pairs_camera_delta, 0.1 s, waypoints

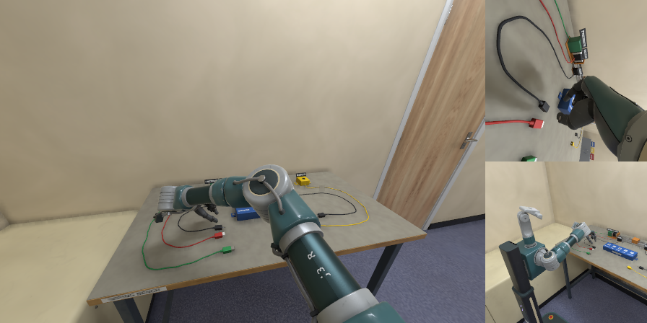R -111 220 656, 64 69 33, -6 -38 92, 16, tips 15 25 125, 16 68 125, 6 44 74, -10 40 66, -21 39 59. Base. Head -17 23. Camera 523, 0 -92 -39

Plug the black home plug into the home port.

position x=+1 y=+26 z=+6 grip=-1 thumb thumb_x=+0 thumb_y=+1 thumb_z=+0 index index_x=+0 index_y=+0 index_z=+0 middle middle_x=+0 middle_y=-1 middle_z=+1 ring ring_x=+0 ring_y=+0 ring_z=+0 little little_x=+0 little_y=+0 little_z=+0 | base forward=+0 left=-1 turn_left=+0.0 | head pan=+0.0 tilt=-0.1
